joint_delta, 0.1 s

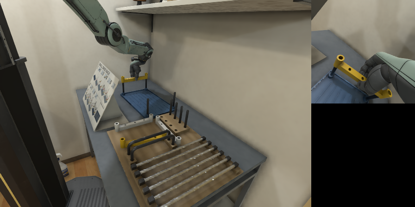R joints -53 39 40 38 -65 -76, 369 597 135, -2 2 -100, -45 89 3, 16, tips 19 39 148, 30 74 150, 8 74 149, -13 52 67. Torso joints 801. Base. Camera 365 -568 524, 13 88 -46, 99 -12 5

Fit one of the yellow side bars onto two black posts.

R500500501500499500501t500500500i500501500m500501500r500500500 B500500500
